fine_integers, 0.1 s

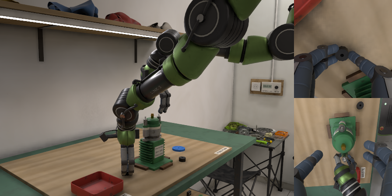R 641 5 218, 0 -1 -100, -100 -1 0, 75, tips 0 -47 145, 12 46 146, -12 45 147. L 641 134 29, 0 0 -100, 77 -64 0, 17, tips 0 18 145, 12 -16 146, -12 -16 146. Base. Camera 60 715 366, 64 -76 -12, -76 -65 0
64091,483,21805,22270,-22079,70,7538,0,-4682,14529,1151,4585,14647,-1151,4548,14674,64099,13405,2905,28406,13407,-86,1662,0,1760,14529,1152,-1605,14587,-1151,-1620,14643,0,0,0

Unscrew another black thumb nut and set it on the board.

64193,502,17375,22278,-22079,75,7600,0,-4709,14528,1151,4622,14647,-1151,4585,14674,64046,13386,5436,28403,13405,-88,2058,0,2005,14521,1151,-1862,14584,-1152,-1876,14640,-9,0,-2
